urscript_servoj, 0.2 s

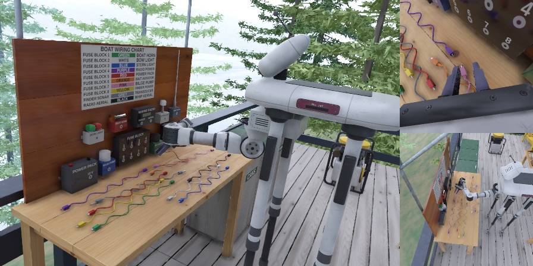R joints -24 88 98 98 127 112 -127, 799 -90 85, 38 59 -71, 84 -54 0, 26. Torso joints 625. Base. Camera -141 1242 732, 44 -85 -30, -87 -49 11
servoj([-0.4124, 1.5437, 1.7052, 1.7076, 2.2226, 1.9550, -2.2121])
rq_move(195)
set_torso([0.625])
set_base([0.000, 0.000, 0.0000])

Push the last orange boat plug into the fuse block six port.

servoj([-0.4262, 1.5188, 1.7029, 1.6831, 2.1748, 2.0331, -2.3368])
set_base([0.000, 0.000, -0.0001])
